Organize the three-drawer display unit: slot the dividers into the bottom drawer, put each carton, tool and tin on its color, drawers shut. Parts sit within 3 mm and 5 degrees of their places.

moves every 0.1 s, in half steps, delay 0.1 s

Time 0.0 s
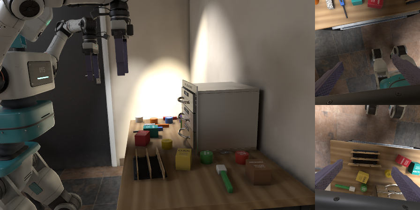C512 R468514460500600500496500600128e414460410 L419524543500600500504500400128e368455599

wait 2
L502498505500498500500
L504496512499494497500
L505496521500490496500e481506510
L504494527500488496500e474506512
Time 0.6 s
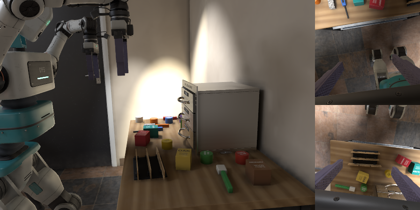C512 R468514460500600500496500600128e414460410 L419523545501600499507499400128e367455600

L506492534498484495500e471508515
L505492543496482494500e467514519
L505492549496478494500e462518522
L503492553494476493500e459524523
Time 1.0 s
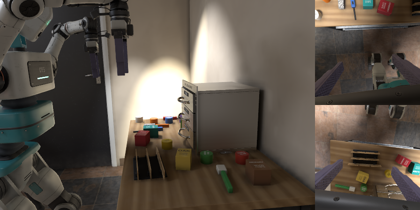C512 R468514460500600500496500600128e414459410 L420522553505600497519496402128e361458603

L503494555494476493500e456528526
L499498558491474495500e458534527
L497502559490472494500e457540528
L495508558489472496500e459546529
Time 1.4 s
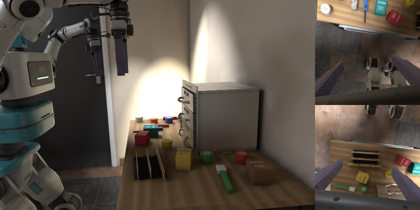C512 R468514460500600500496500600128e414460410 L421521566511599492538488408128e351464609

L494514554488474498500e463552529
L495520547486476497500e468558528
L495526541485478499500e474562529
L495532535485480501500
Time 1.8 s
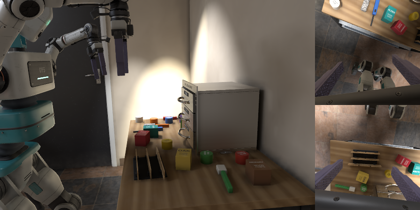C512 R468514460500600500496500600128e414460410 L420524577516597484554478419128e343476616

L501538524484484502500e493566525
L503542514483488504500e504568523
L507544505485490505500e514568520
L510544495487494506500e525568518
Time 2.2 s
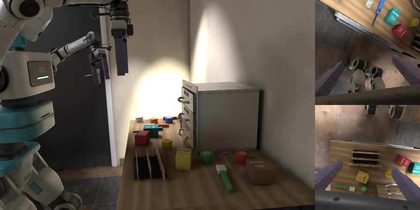C512 R468514460500600500496500600128e414459410 L420533581516595473563469429128e341491622

L514544486489498506500e535562515
L517540479493500508500e544554513
L519538473495504509500e551544511
L521534467499506508500e556538504
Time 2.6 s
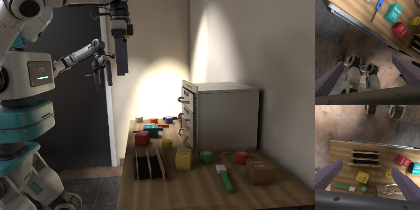C512 R468514460500600500496500600128e414460410 L423542578512593466566467432128e348505625

L521530467502508507500e559530501
Re500500500 L521526467506508507500e558520499
L520522469509508505500e559510497
Re499500502 L520518471513510505500e560498493
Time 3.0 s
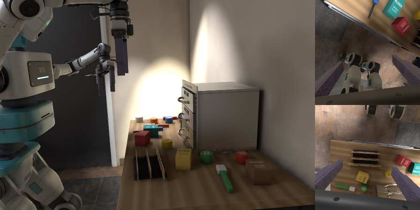C512 R468514460500600500496500600128e414459410 L428548571505594467564471428128e360511625

L520516476514508503500e556492489
Re500500500 L517510483515508501500e549486491
L514510486516508502500e543482489
L514506491518506503500e544478487
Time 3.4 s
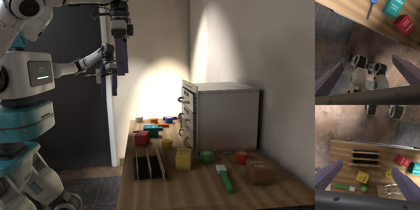C512 R468514461500600500496500600128e414459410 L432551566500597477559481421128e373510623

L513504494517504500500e535476488
L513502499515504499500e525476490
L511500500515502499500e526476488
L510498502515502499500e523482490
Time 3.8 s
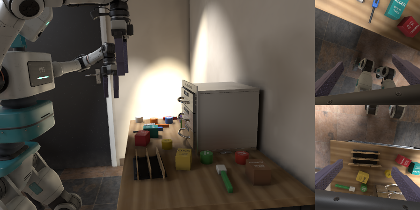C512 R468514460500600500496500600128e414459410 L435552565499599490556492418128e381505621

L507498503511502498500e517480489
L507498505509500499500e508484495
L505498504507500498500e508490495
L503498503504500500500e506494496
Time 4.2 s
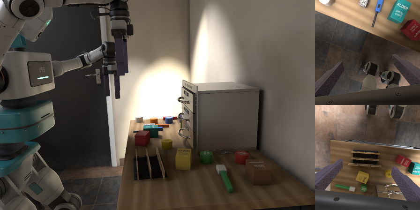C512 R468514460500600500496500600128e414459410 L436551566500600499556499417128e385501619

hold
hold
hold
hold
B500500504
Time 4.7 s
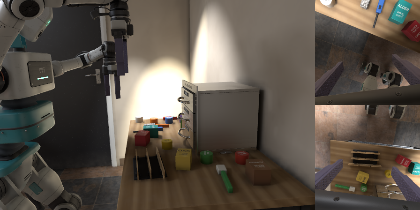C512 R468514460500600500496500600128e414460411 L437551566500600500556500417128e385500618

B500500513
B500500525
R499500502 B500500537
L497502501 B500500548
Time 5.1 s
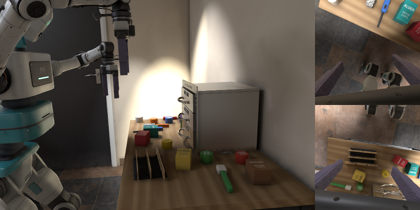C512 R470514467500600500491500600128e417460413 L432551570500600500560500420128e380500620

R501500503 B500500557
B500500565
R499500502 B500500571
B500500575
